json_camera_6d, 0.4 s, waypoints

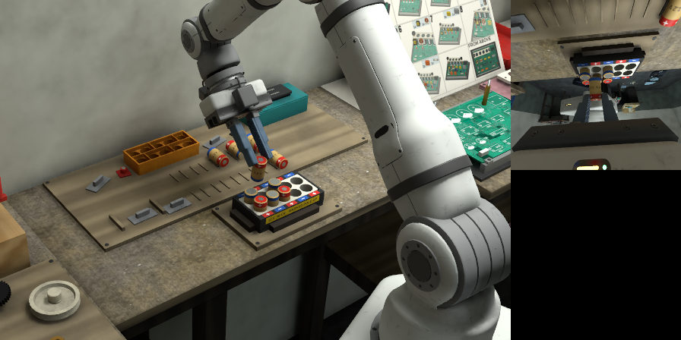R 5 -24 1349, 40 92 -6, 79 -31 54, 21. Camera 848, 5 -83 -56
{"arm": {"position": [0.005, -0.024, 1.349], "rotation": [-0.474, 0.256, 0.843, 0.786, -0.308, 0.536], "gripper": 0.021}}

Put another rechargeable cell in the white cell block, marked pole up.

{"arm": {"position": [0.010, -0.006, 1.359], "rotation": [-0.393, 0.407, 0.824, 0.787, -0.315, 0.531], "gripper": 0.011}}
